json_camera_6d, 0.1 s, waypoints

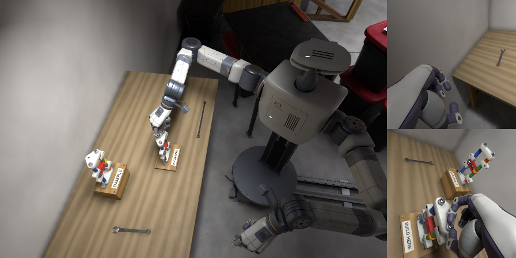R -143 14 1156, 5 60 80, -79 52 -33, 1, tips 12 34 107, 25 56 109, 7 44 75, -10 40 67, -22 40 60. L 154 343 822, -24 33 91, 71 -58 40, 14, tips 17 -26 107, 17 -68 108, 6 -43 74, -10 -40 66, -22 -39 60. Base. Camera 1157, -4 -56 -83
{"right": {"position": [-0.143, 0.014, 1.156], "rotation": [0.611, 0.613, -0.501, -0.790, 0.515, -0.332], "gripper": 0.001, "thumb": [0.012, 0.034, 0.107], "index": [0.025, 0.056, 0.109], "middle": [0.007, 0.044, 0.075], "ring": [-0.010, 0.040, 0.067], "little": [-0.022, 0.040, 0.060]}, "left": {"position": [0.154, 0.343, 0.822], "rotation": [-0.664, -0.742, 0.093, 0.707, -0.582, 0.402], "gripper": 0.014, "thumb": [0.017, -0.026, 0.107], "index": [0.017, -0.068, 0.108], "middle": [0.006, -0.043, 0.074], "ring": [-0.010, -0.040, 0.066], "little": [-0.022, -0.039, 0.060]}, "base": [0.000, 0.000, 0.000]}

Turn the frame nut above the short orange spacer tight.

{"right": {"position": [-0.143, 0.014, 1.157], "rotation": [0.610, 0.613, -0.502, -0.790, 0.515, -0.331], "gripper": 0.003, "thumb": [0.010, 0.033, 0.106], "index": [0.028, 0.060, 0.108], "middle": [0.007, 0.044, 0.075], "ring": [-0.010, 0.040, 0.067], "little": [-0.021, 0.040, 0.059]}, "left": {"position": [0.153, 0.343, 0.823], "rotation": [-0.664, -0.742, 0.093, 0.707, -0.582, 0.402], "gripper": 0.015, "thumb": [0.017, -0.026, 0.106], "index": [0.017, -0.068, 0.108], "middle": [0.006, -0.043, 0.074], "ring": [-0.010, -0.040, 0.066], "little": [-0.021, -0.039, 0.060]}, "base": [0.000, 0.000, 0.000]}
